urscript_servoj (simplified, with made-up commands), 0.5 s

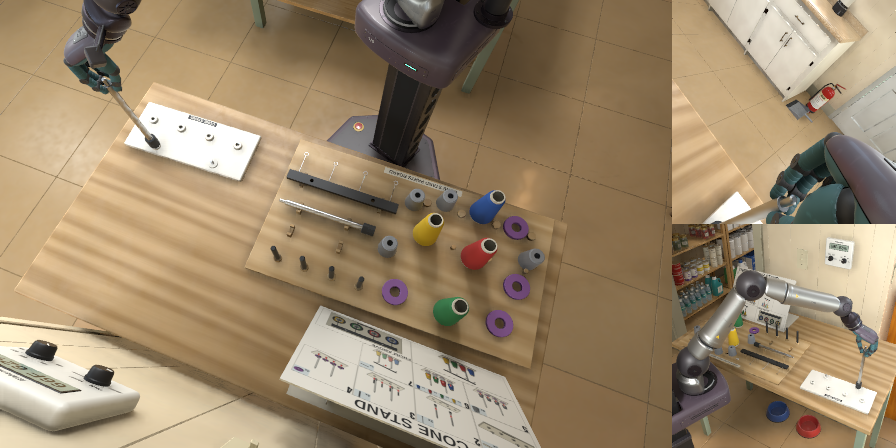R joints 21 42 -5 69 -20 37 38, 658 -304 238, 0 0 -100, 65 -76 0, 6, tips 14 35 124, 21 59 125, 4 53 125, -12 51 122, -28 53 110. Torso joints 755. Base. Camera 764 361 871, -27 -20 -94, -65 76 2
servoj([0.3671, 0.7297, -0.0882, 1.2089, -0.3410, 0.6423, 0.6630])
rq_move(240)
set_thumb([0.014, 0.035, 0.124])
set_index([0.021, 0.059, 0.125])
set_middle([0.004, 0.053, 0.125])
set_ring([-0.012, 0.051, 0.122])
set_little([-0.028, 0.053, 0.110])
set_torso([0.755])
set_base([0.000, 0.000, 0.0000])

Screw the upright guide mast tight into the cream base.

servoj([0.1660, 1.0579, -0.4123, 0.6620, -0.2954, 1.4354, 1.5606])
rq_move(255)
set_thumb([0.015, 0.040, 0.123])
set_index([0.021, 0.055, 0.124])
set_middle([0.004, 0.052, 0.124])
set_ring([-0.012, 0.052, 0.122])
set_base([0.000, 0.000, 0.0001])
